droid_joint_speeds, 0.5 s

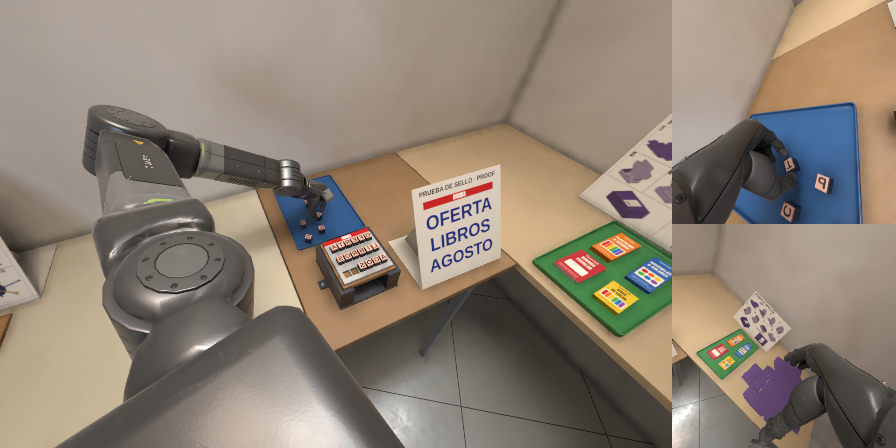R joints 133 21 -81 42 -94 101 -159, 538 -216 647, 0 0 -100, 100 0 0, 96, tips 15 -12 123, 21 106 124, 4 106 125, -13 107 122, -28 104 102. L joints 76 92 -110 97 45 -28 62, 367 576 36, 0 0 -100, -91 -41 0, 14, tips 15 -26 124, 15 -67 126, 6 -44 74, -10 -40 66, -21 -39 60. Torso joints 381. Base. Head 52 47. Camera 41 66 623, 42 54 -73, 79 -61 0

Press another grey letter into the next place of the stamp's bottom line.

[0.00, 0.00, 0.00, 0.00, 0.00, 0.00, 0.00, 0.00, 0.000, 0.000, 0.000, 0.000, 0.000, 0.000, 0.000, 0.000, 0.000, 0.000, 0.000, 0.000, 0.000, 0.000, 0.000, -0.02, -0.02, -0.01, -0.02, -0.03, 0.02, 0.04, 1.00, 0.001, -0.013, -0.001, 0.002, 0.015, -0.002, 0.000, 0.000, 0.000, 0.000, 0.000, 0.000, 0.000, 0.000, 0.000, 0.000, 0.000, 0.000, 0.000, 0.00, 0.00]
